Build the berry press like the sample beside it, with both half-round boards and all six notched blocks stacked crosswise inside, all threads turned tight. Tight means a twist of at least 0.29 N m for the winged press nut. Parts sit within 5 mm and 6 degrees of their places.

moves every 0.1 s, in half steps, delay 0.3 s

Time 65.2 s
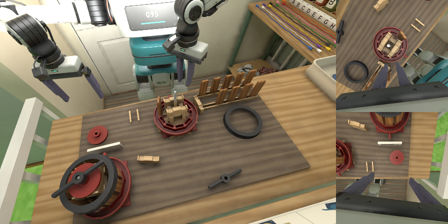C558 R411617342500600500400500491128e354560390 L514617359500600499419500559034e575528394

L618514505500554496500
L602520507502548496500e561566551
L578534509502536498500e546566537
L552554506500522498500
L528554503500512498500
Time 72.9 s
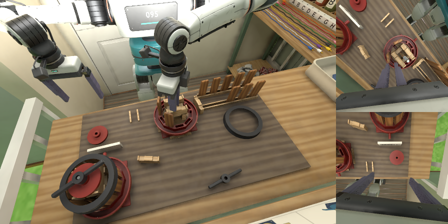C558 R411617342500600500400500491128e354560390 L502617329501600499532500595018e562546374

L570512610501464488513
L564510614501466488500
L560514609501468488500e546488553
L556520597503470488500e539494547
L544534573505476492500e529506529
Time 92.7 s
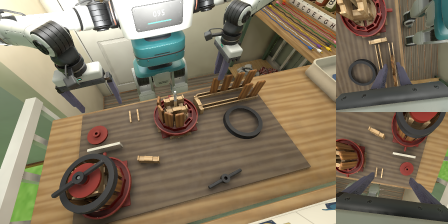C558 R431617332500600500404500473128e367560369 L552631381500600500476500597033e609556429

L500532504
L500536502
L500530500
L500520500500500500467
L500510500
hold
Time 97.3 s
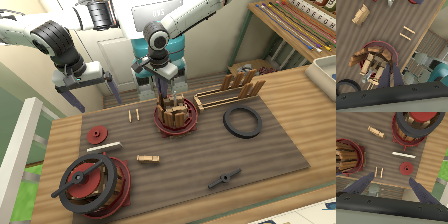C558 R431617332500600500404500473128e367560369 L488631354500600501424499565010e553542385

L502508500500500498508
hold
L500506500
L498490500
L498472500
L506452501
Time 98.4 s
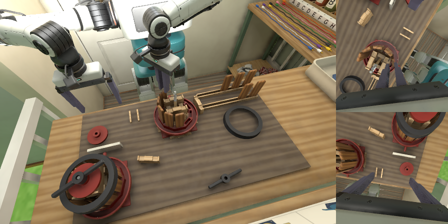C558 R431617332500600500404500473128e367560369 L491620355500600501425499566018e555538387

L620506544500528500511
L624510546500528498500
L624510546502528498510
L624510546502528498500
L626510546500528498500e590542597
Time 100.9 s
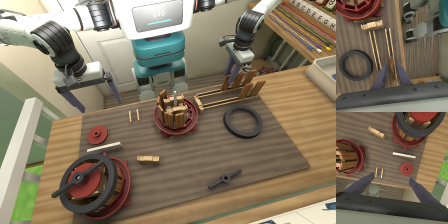C558 R431617332500600500404500473128e367560369 L567641385500600500477500597033e614565443

hold
hold
L500496500
L500482500
L498462500
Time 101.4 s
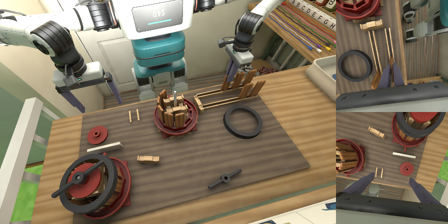C558 R431617332500600500404500473128e367560369 L567642385500600500477500597010e615566443

L492438497e496476500
L483422494e491462489
L453422485e480448460
L424428473e467436434
L405432467e453430418
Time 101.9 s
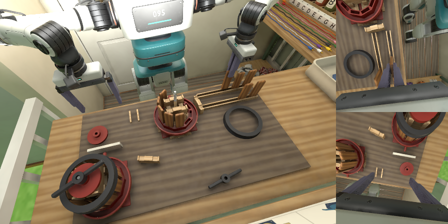C558 R431617332500600500404500473128e367560369 L566632384500600500477500597010e614563443

L395430464e443430417
L393430464e432434422
L394432462e425438429
L394432462
L393432464
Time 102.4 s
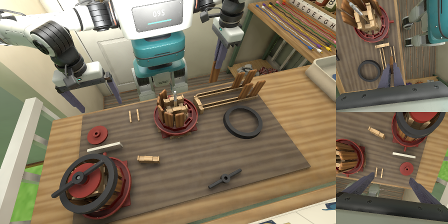C558 R431617332500600500404500473128e367560369 L543612376501600500477500597010e604545425

L397434464
L401440465e408462460
L407468467
L419502473
L440542477
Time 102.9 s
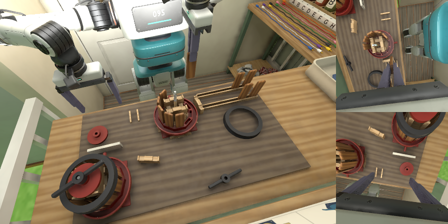C558 R431617332500600500404500473128e367560369 L515593366500600501476500597010e580531407

L460574483
L481604492
L494620497e503534472
L502608500
L502584500
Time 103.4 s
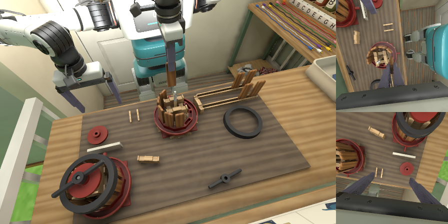C558 R431617332500600500404500473128e367561369 L497602359500600500476500597010e563530396

L500552500
L500526500
L500508500
hold
hold
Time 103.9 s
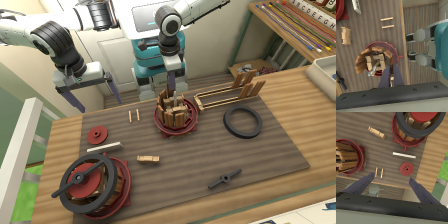C558 R431617332500600500404500473128e367560369 L497625359500600500477500597010e564539390

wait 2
L500502502498500502500
L499504506498500504500
L500508504
L500514500
L500524500
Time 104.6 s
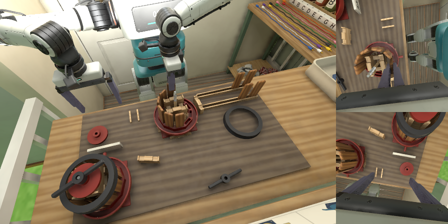C558 R431617332500600500404500473128e367560369 L497626360499600499476501597010e564539390

L500528500
L498528498
L498524498
L498514500
hold
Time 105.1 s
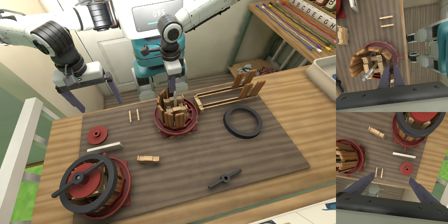C558 R431617332500600500404500473128e367560369 L497631360499600499477500597010e564541389

hold
hold
L500502498500500502518
hold
hold
hold
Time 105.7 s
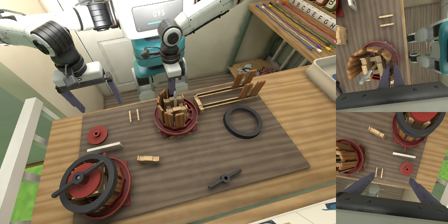C558 R431617332500600500404500473128e367560369 L497633360499600499477501597010e564542388

L500502500
hold
L500490500
L500474500
L512458501
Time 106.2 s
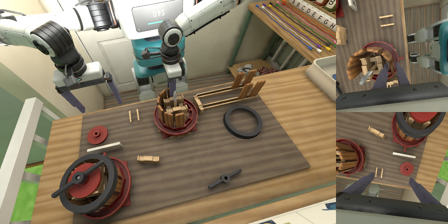C558 R431617332500600500404500473128e367560369 L497634360498600499477500597028e564543388

L534444504e529472531
L564448507
L591468510500500498500
L614488511500500498503
L625496512
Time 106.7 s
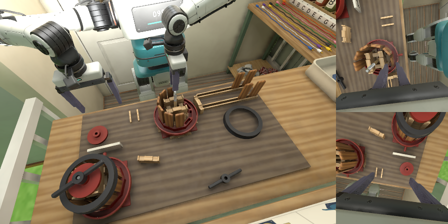C558 R431617332500600500404500473128e367560369 L502623361498600499476501597028e568539392

L629498514502500498505e587520572
L629498514e578522577
L629496512e572528578
L631498513500498496500e564534578
L631498513e554538576
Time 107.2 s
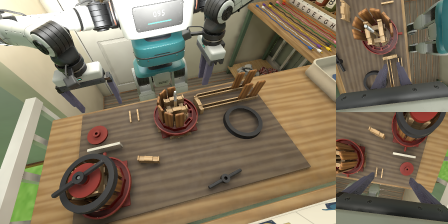C558 R431617332500600500404500473128e367561369 L534620364498600499477501597033e591541409

L631496513500500496500e544536575
L625502512e533534566
L612510510
L588528508
L560552505
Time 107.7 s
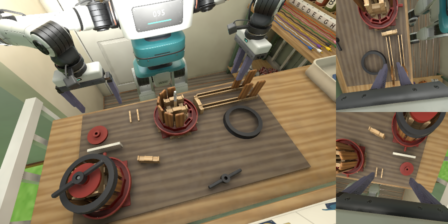C558 R431617332500600500404500473128e367560369 L570620368499600499476501597033e608551432

L534554502
L514534500
L502516498500500498500
hold
hold
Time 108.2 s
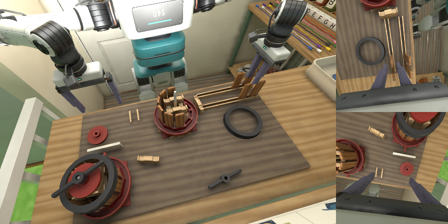C558 R431617332500600500404500473128e367560369 L587630370500600499476501597033e613560441

hold
L500508500
L498520500502500500500
L498534500
L500538498
L500532498
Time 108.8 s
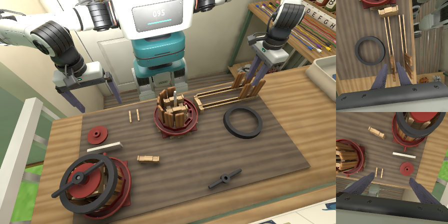C558 R431617332500600500404500473128e367560369 L587631370500600499476501597033e613561441

L500522500500500500467
Le498496498
L500502500
hold
hold
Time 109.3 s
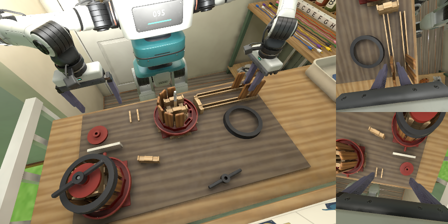C558 R431617332500600500404500473128e367560369 L587640370500600501476499597033e614563439

hold
L500498500
L500484500
L498466500
L490444499500502500500
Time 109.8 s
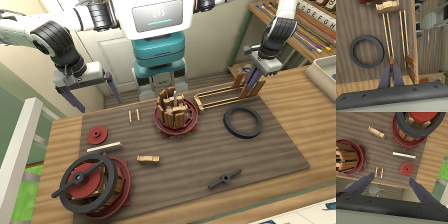C558 R431617332500600500404500473128e367561369 L587640370500600501476500597010e613562439

L478430498500504500500
L453430493500510500500
L425436490500518500500e478454463
L405438487500522500500
L395436486500524500500
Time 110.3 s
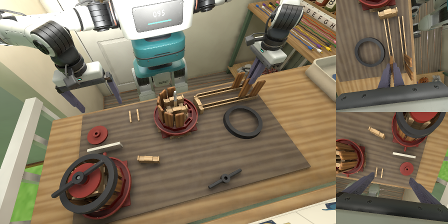C558 R431617332500600500404500473128e367561369 L584629370500600500478500597010e613559439

L393438486500524500500
L395438486500524502500e450448444
L395438486502524502500e443448447
L393438488500524502500e438452447
L393438486500524502500e433456450
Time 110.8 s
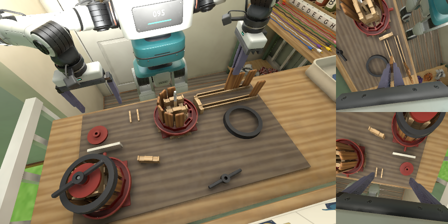C558 R431617332500600500404500473128e367560369 L559611366502600500498500600010e604546426

L395438486500524502500e429460452
L401444487500524502500e428466456
L407456488500522502500e432472462
L417488491500520500500
L428522492500516500500
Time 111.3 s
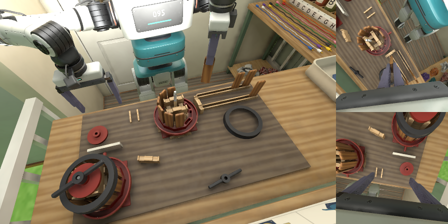C558 R431617332500600500404500473128e367560369 L530594362501600500520499598010e586533411

L451556492500512502500
L472584495
L490604497498502502500e505530476
L498612500e506532479
L500598500e506532479
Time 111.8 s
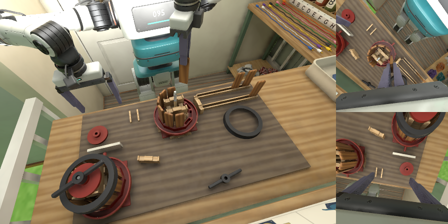C558 R431617332500600500404500473128e367560369 L509595359501600501537499593010e571530400

L500574500e502528482
L500544500
L500522502
L500506500500500500500
hold
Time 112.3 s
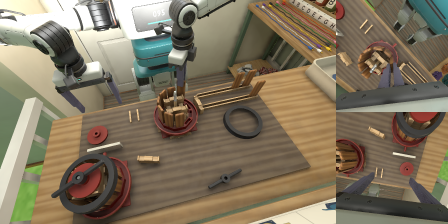C558 R431617332500600500404500473128e367560369 L508621359500600500538500593010e572539394

hold
hold
L500500500
L500504502
L502510502
L502514500
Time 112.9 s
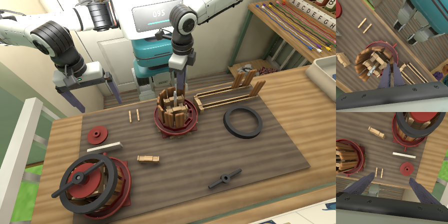C558 R431617332500600500404500473128e367561369 L508624359500600500538500593010e572540393

L500520500
L500526502
L500526500
L500522500
L500512500
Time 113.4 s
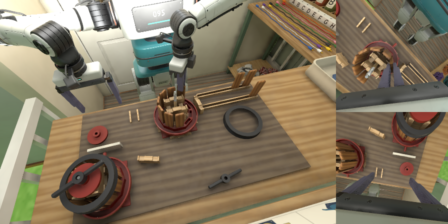C558 R431617332500600500404500473128e367561369 L508628359500600500538500593010e573541393

hold
L500502500
hold
L500502500500500500510
L500502500500500500508
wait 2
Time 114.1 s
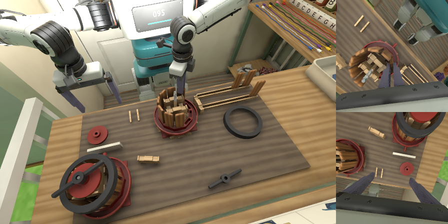C558 R431617332500600500404500473128e367560369 L508631359500600500538500593010e572543392

L500498500
L500484500
L502464500
L508440501
L517428506502496500500e513468530
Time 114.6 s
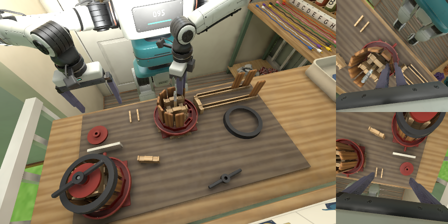C558 R431617332500600500404500473128e367561369 L508631359501600500538500592018e572543392

L540438517502490500500
L564458525500484500505
L591484534500478500500
L610504540500474500511
L618512543502472498500e585518584
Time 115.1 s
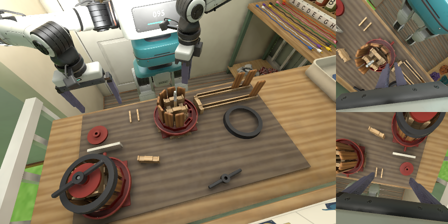C558 R431617332500600500404500473128e367561369 L514616362500600500533500594018e577537398

L620512544502472498513e576524591
L618512543500470498500e574536597
L620512546500470498500e567548600
L622512546502472498500e557556601
L620514544502472498500e545562600
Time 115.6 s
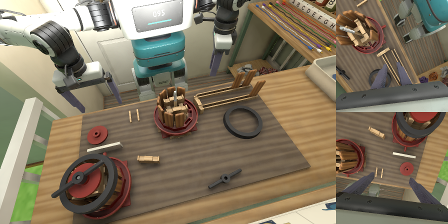C558 R431617332500600500404500473128e367561369 L544617373499600500509500600034e599541420

L608518538500474498500e531562586
L593524535500478496500
L566542523502484496500
L541558513502490498500
L521546506
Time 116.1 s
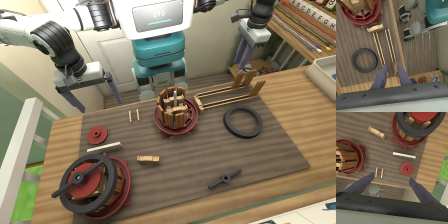C558 R431617332500600500404500473128e367561369 L575621385499600500483500598034e613558448

L508524503
hold
hold
L500500498
hold
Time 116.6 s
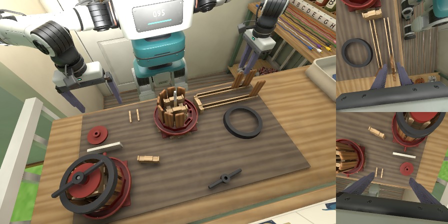C558 R431617332500600500404500473128e367560369 L583631388500600501477499597034e615567456

L500502500
L500510500498500498500
L500520500
L500530500
L500538500
L500532500
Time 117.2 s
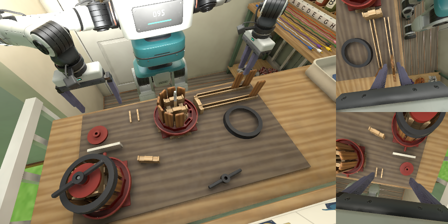C558 R431617332500600500404500473128e367560369 L583632388501600500477500597034e615567455

L500522500500500500466
L500510500
hold
hold
hold
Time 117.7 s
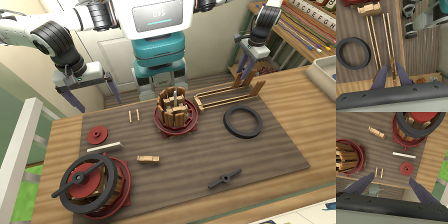C558 R431617332500600500404500473128e367560369 L583640388501600500476500597034e616569455

hold
L500498500
L500484500
L498466500
L492446495500498500500
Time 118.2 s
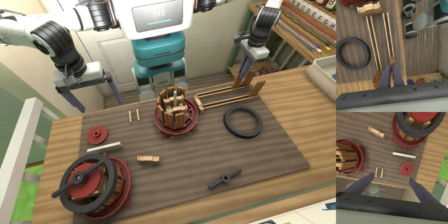C558 R431617332500600500404500473128e367560369 L583640388501600500477500597010e616569455

L481432486500494500500
L461440468500490500500
L441456451500484500500
L421470435500480500500
L410476426500476502500
